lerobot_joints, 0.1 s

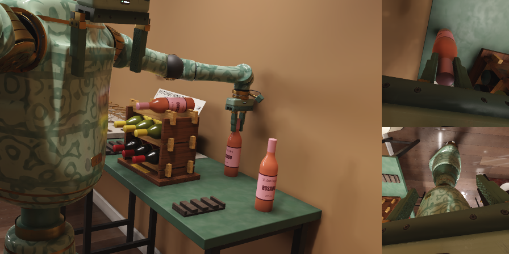R joints 138 71 -98 130 -94 127 -132, 277 -269 451, -9 12 -99, -48 -88 -7, 110. L joints 67 64 -53 46 109 -109 -28, 458 642 196, 0 -1 -100, -65 -76 1, 28. Torso joints 377. Base. Camera 524 -883 495, -16 97 -20, 98 18 9
{"right_j1.pos": 138.4, "right_j2.pos": 70.7, "right_j3.pos": -97.6, "right_j4.pos": 129.9, "right_j5.pos": -94.1, "right_j6.pos": 127.2, "right_j7.pos": -132.0, "right_grip.pos": 100, "left_j1.pos": 66.9, "left_j2.pos": 63.8, "left_j3.pos": -53.3, "left_j4.pos": 46.0, "left_j5.pos": 108.9, "left_j6.pos": -108.7, "left_j7.pos": -27.5, "left_grip.pos": 26, "t1.pos": 376.6, "forward.pos": 0.0, "left.pos": 0.0, "turn_left.pos": 0.0}

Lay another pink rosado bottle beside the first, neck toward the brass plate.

{"right_j1.pos": 138.4, "right_j2.pos": 70.7, "right_j3.pos": -97.6, "right_j4.pos": 129.9, "right_j5.pos": -94.1, "right_j6.pos": 127.2, "right_j7.pos": -132.0, "right_grip.pos": 100, "left_j1.pos": 67.1, "left_j2.pos": 63.6, "left_j3.pos": -53.3, "left_j4.pos": 45.6, "left_j5.pos": 108.9, "left_j6.pos": -108.9, "left_j7.pos": -27.6, "left_grip.pos": 16, "t1.pos": 376.7, "forward.pos": 0.1, "left.pos": 0.0, "turn_left.pos": 0.0}
